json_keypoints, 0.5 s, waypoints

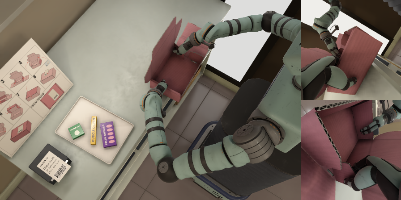R 520 -114 870, 57 -21 -80, 20 97 -11, 0, tips 13 34 103, 18 44 103, 3 44 105. L 471 112 852, 31 -19 -93, 0 98 -20, 10, tips 12 -38 102, 18 -61 105, 4 -60 104. Base. Camera 171 651 2162, 21 -33 -92, -81 -58 2
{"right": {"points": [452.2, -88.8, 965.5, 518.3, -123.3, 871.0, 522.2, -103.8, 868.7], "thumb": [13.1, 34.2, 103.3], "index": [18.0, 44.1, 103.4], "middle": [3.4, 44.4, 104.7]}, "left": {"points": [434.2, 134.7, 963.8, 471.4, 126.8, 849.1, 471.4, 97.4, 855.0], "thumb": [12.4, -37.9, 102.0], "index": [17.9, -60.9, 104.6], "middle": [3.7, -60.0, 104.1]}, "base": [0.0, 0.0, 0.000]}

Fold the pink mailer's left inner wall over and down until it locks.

{"right": {"points": [454.0, -89.3, 960.7, 519.1, -124.1, 865.6, 523.0, -104.6, 863.3], "thumb": [17.8, 56.3, 93.0], "index": [15.8, 26.4, 92.8], "middle": [3.8, 41.8, 103.8]}, "left": {"points": [434.1, 134.0, 962.0, 473.4, 116.0, 849.6, 475.0, 96.8, 855.1], "thumb": [16.0, -57.6, 91.2], "index": [17.4, -52.0, 103.3], "middle": [3.7, -53.6, 102.3]}, "base": [0.1, 0.0, 0.000]}
